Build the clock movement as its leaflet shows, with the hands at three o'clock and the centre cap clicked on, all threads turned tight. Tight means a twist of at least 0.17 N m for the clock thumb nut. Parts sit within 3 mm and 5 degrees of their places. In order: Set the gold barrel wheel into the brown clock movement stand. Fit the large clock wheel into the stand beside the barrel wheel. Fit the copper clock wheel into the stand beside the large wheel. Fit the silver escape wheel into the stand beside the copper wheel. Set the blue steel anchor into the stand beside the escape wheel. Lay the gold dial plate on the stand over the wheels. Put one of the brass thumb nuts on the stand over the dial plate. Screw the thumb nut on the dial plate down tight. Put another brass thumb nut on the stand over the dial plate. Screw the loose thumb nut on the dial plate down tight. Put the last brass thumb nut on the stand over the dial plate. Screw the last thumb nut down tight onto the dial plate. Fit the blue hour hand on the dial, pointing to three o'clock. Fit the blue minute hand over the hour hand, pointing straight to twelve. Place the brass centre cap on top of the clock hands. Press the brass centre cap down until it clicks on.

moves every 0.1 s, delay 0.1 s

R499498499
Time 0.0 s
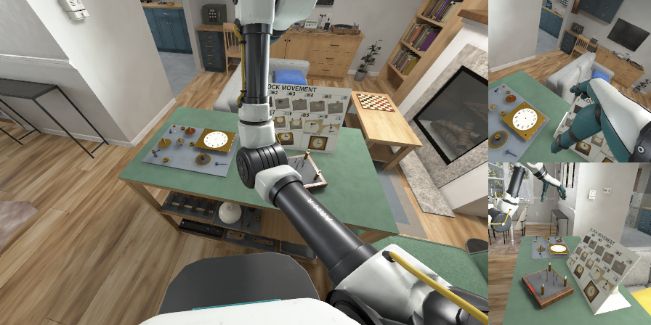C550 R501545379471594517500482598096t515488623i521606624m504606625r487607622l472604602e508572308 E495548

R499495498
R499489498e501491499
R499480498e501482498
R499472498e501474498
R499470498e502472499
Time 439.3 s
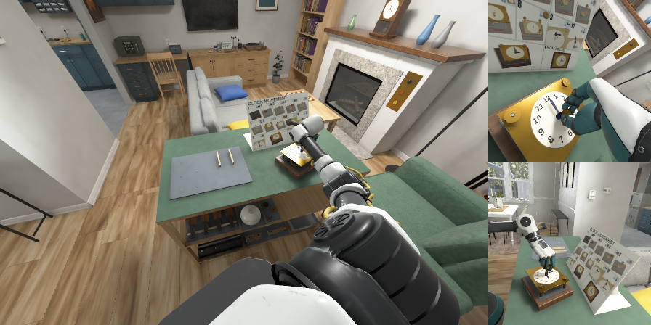C546 R580643417500600500548500588006t516535624i523557625m506556625r490543556l478542551e571598313 E465546

R500502498
R500502498
R499502499
R499501499
hold
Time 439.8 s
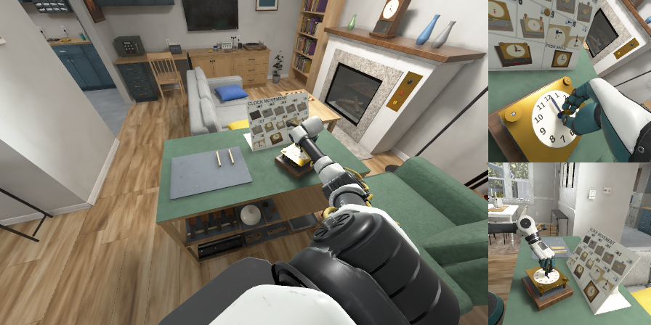C546 R580645416500600499548501588006t514536624i523557625m505556625r490543556l478542551e571599313 E465546

hold
Rt501507498i500496498m500497499
Rt500502500i500499500m500499500
Rt500499500i500501500m500501500
Rt500497500i500504500m500503500
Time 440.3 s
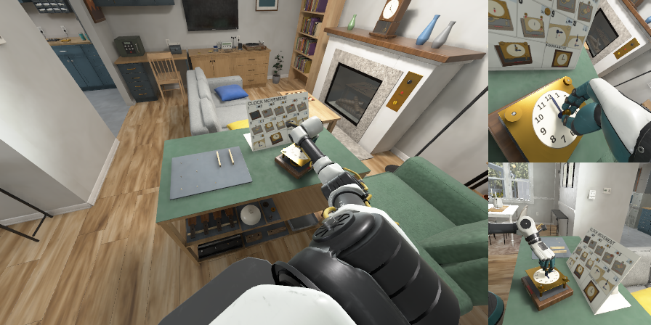C546 R580645417500600500548500588007t514535624i524557625m505557625r490543556l478542551e571599313 E465546

Rt500495500i500505500m500505500
Rt501493500i500509500m500509500r500498504l501498503
Rt501496500i500506500r500499504l501497504
Rm501504500r500498507l500498504
Rr500500504
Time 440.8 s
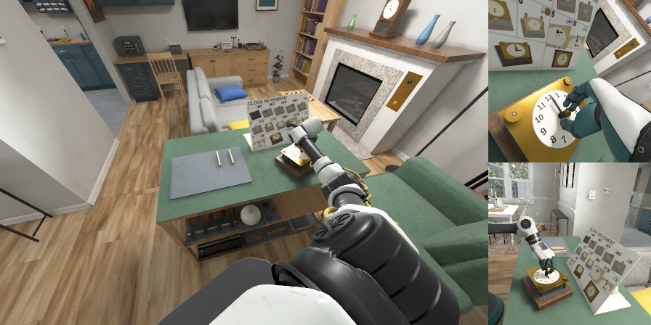C546 R580645417500600500548500588023t515528624i524565625m505566625r490542559l479540554e571599313 E465546

R500495498r500500504l500500502
R500491498r500500502
R499487498r500500502l500500502
R498486498r500500502l500500502
R498490498r500500502
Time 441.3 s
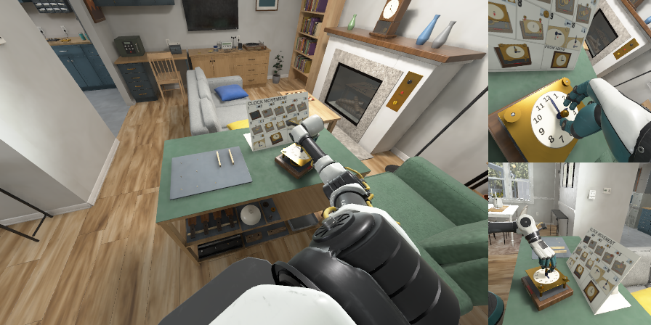C546 R580642416500600500548500588023t515528624i524566625m506566625r490541564l478540557e572598313 E465546

Rr500499501l501500502
hold
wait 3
R500497498
hold
hold
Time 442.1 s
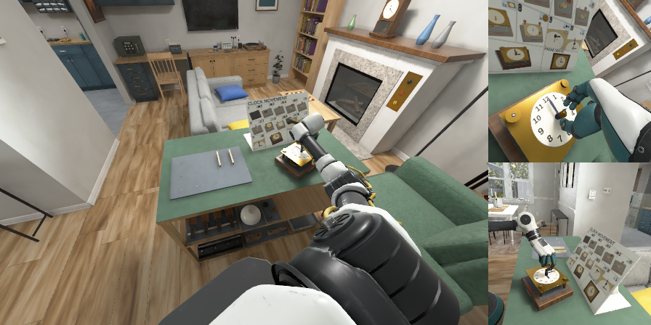C546 R580640416500600500548500588023t515528624i524566625m506566625r490540566l479540559e573597313 E465546

R500498499
hold
hold
Rt500504500i500496500m500495500
hold
Rm500495500
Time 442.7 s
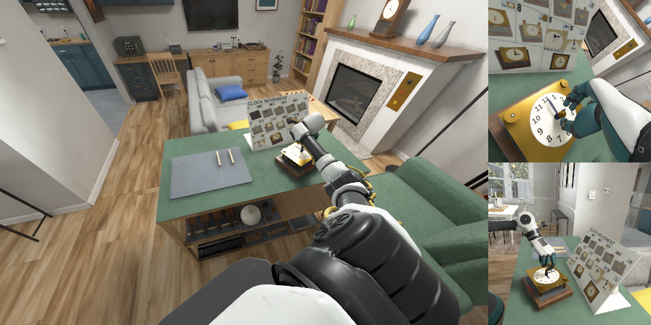C546 R580640416500600500548500588017t515531624i524563625m506562625r490540566l479540559e573597313 E465546

Rt500503500i500496500m500495500
Rt500503500i500496500m500495500
Ri500496500m500495500
Rt500503500i500496500m500495500
Rt500503500i500496500m500495500
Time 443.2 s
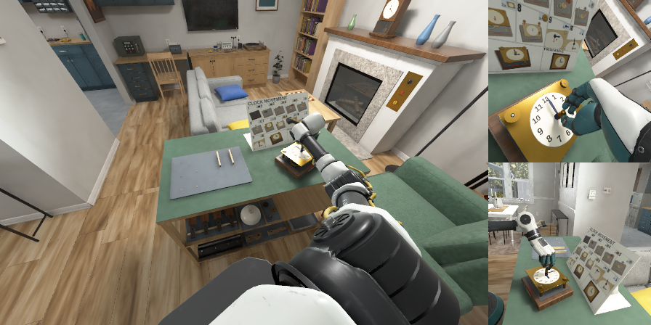C546 R580640416500600500548500588007t515535624i524558625m506555625r490540566l479540559e573597313 E465546

Rt500503500i500496500m500495500
Rt500503500i500495500
Rt500504500i500495500
hold
R499499498t500503499i499498499m500498499
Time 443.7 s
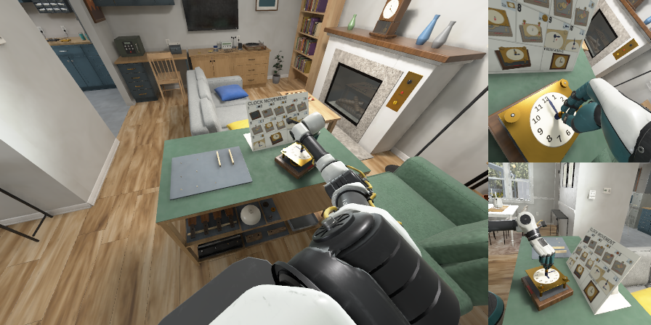C546 R580640416500600500548500588000t515539624i524551625m506551626r490540566l479540559e573597313 E465546

R500501498t501514495i498494497m499493496r500500498l500500499
R500503499t503525488i497488494m498487492r500500497l500500497
R500503499t504528486i497486494m498487492
R499503499t502518492i497491496m499491495r500500497l501501497
R499503498t501516493i495493497m498492496r500500497l501501498
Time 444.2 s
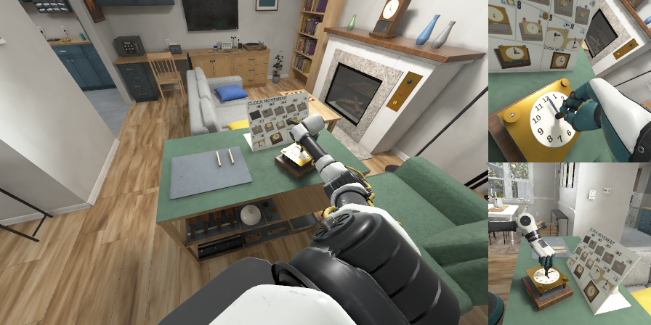C546 R580642417500600500548500588000t517544622i526547624m507548624r490540563l479540556e572598313 E465546

R499505498t501519491i494493497m497489495l501501498
R499507498500500500500i496490495m497492495r500500497l500500498
R499508498i497489495m498490495l500500498
Rt501513494i498491496m499493496r500501498
Rt502507498i499494498m502496499
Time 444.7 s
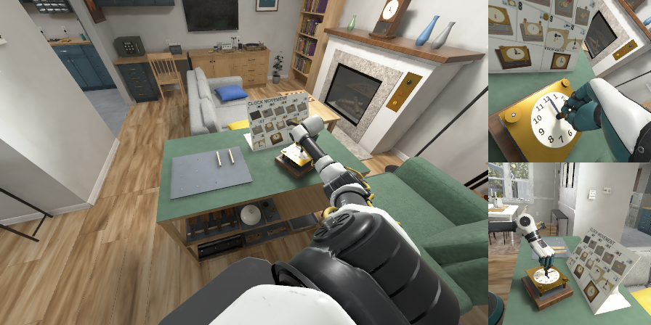C546 R580642417500600501548499588000t515545622i523550625m504546623r490540559l479541553e572598314 E465546

Rt501502500i500497499m501498500r499501501l500500501
Rt500501500m500499500r499500502l500499502
R499506498i499497499l500500502
R498499498t499494501i500504500m500507501r500500502l501499502
R499490498t499480502i501517501m501522502r500500502l501499504
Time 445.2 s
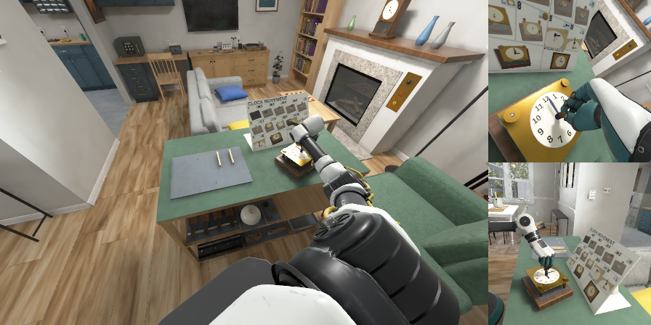C546 R581642417500600501548499588000t516544623i524551625m506547624r490541560l478540555e572598314 E465546

R499473499t499473502i501528501m502532501l500499504
R499456498t499475501i501524500m500526500r500500502l500499504
R500448496i499515499m499515499r500500502l500500502
R501448494r500500502
R502449494r500500502
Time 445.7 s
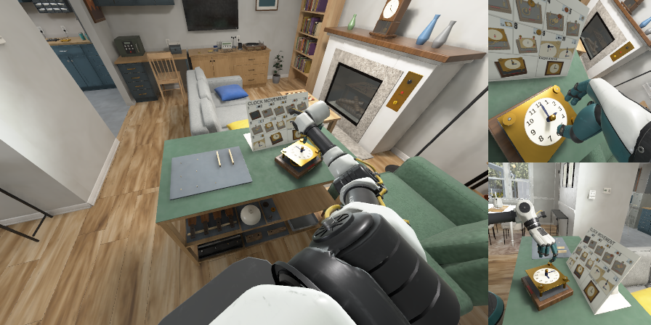C546 R580623416500600500548500588051t515514625i524580625m506579625r490541564l479539560e579589314 E465546

R502451495r500500502
R502462497
R501474497
R500487498
hold
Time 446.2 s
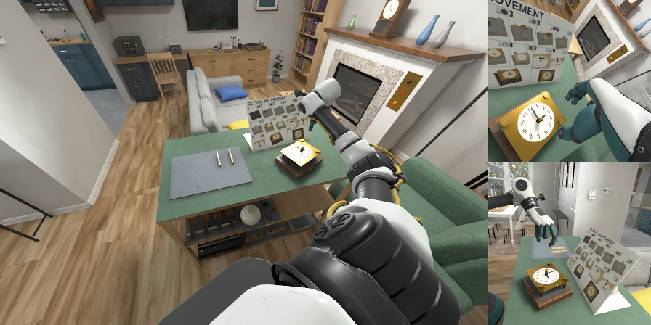C546 R581607415500600500548500588053t515513625i524580625m506580625r490541566l479539560e583581315 E465546

hold
R499499498
hold
R499498498
hold
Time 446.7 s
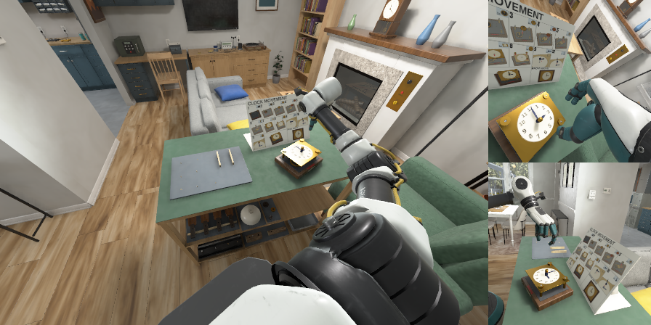C546 R581607414500600500548500588053t515513625i524580625m506580625r490541566l479539560e583581315 E465546

hold
hold
hold
hold
hold
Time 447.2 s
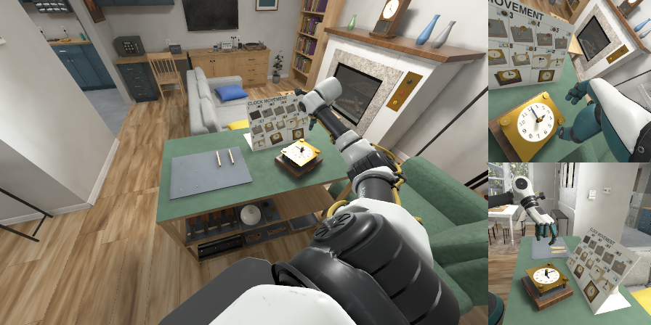C546 R581607414500600500548500588053t515513625i524580625m506580625r490541566l479539560e583581315 E465546

done
